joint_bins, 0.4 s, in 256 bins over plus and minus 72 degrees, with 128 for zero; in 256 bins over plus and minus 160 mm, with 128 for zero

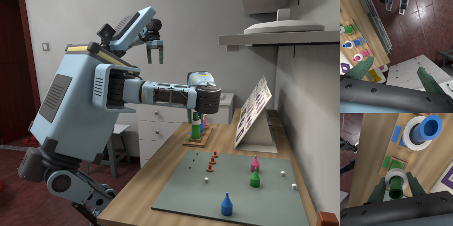R joints 109 51 -75 114 86 -98 170, 472 -240 120, 0 0 -100, 95 -32 0, 51. L joints 146 24 -76 84 113 -115 68, 484 120 403, 0 0 -100, 0 100 0, 110. Torso joints 356. Base. Camera -384 -1179 476, 58 78 -24, 80 -60 -3

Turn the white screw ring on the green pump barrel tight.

128 128 128 128 128 128 127 141 128 128 128 128 128 128 128 255 128 128 128 128
